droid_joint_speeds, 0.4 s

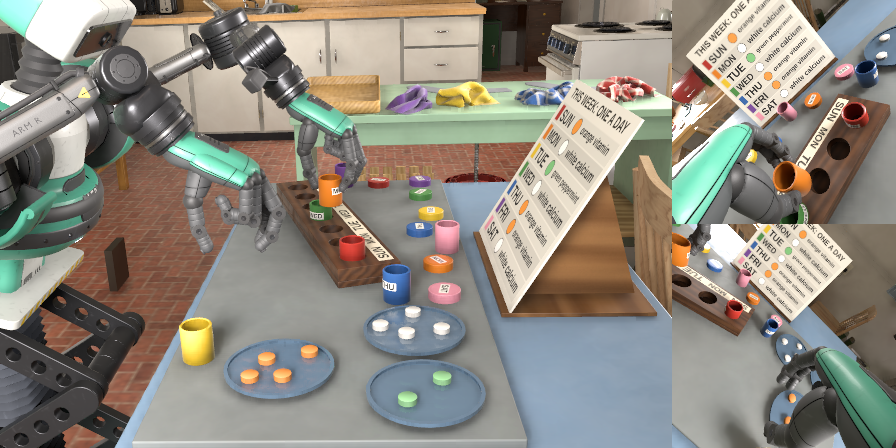R joints 115 95 -70 134 91 -79 31, 434 -297 134, 0 0 -100, 98 18 0, 47, tips 15 16 124, 23 77 126, 6 77 126, -10 41 66, -21 39 59. L joints 131 31 -96 110 77 -78 73, 532 6 112, -1 2 -100, -99 14 1, 28, tips 15 -24 124, 24 -67 125, 6 -67 125, -10 -43 56, -22 -42 51. Torso joints 129. Base. Camera 592 -1100 434, -5 94 -33, 100 4 -3

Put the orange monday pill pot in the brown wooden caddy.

[0.00, -0.01, 0.00, 0.00, 0.00, -0.01, 0.01, 0.51, 0.000, 0.000, 0.000, 0.000, 0.000, 0.000, 0.000, 0.000, 0.000, 0.000, 0.000, 0.000, 0.000, 0.000, 0.000, -0.09, -0.50, -0.07, -0.38, -0.08, 0.10, 0.10, 0.86, 0.000, 0.000, 0.000, 0.000, 0.000, 0.000, 0.000, 0.000, 0.000, 0.000, 0.000, 0.000, 0.000, 0.000, 0.000, 0.000, 0.000, 0.000, 0.000]
